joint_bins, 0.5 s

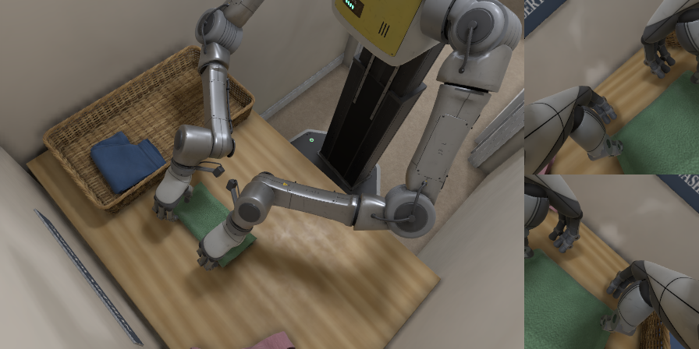R joints 44 16 -60 74 19 -61 53, 695 1 63, -6 -2 -100, 97 25 -6, 41, tips 14 22 134, 25 79 135, 7 79 135, -12 79 131. L joints 35 32 -56 89 18 -65 62, 675 162 63, -6 0 -100, -100 -1 6, 41, tips 14 -22 134, 25 -79 135, 7 -79 135, -11 -80 131. Torso joints 872. Base. Camera 809 440 1089, -31 -34 -89, -80 60 6

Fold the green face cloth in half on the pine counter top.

123 127 129 121 117 133 137 100 128 128 128 128 128 128 128 128 128 128 128 128 122 124 129 120 115 131 139 101 128 128 128 128 128 128 128 128 128 128 128 128 128 128 128 128
